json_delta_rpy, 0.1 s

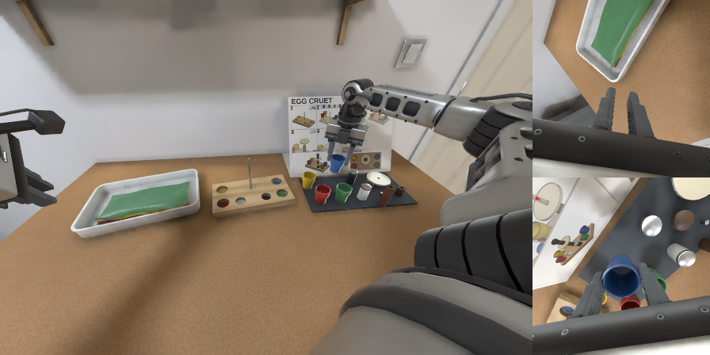R 387 -546 114, 0 0 -100, -92 -38 0, 46. L 522 135 221, 50 0 -87, -87 0 -50, 18. Base. Head -35 38. Camera 110 -50 432, 64 -46 -61, -58 -81 0

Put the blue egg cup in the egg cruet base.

{"right": {"position": {"x": 0.0, "y": 0.1, "z": 3.5}, "grip": 0.39}}
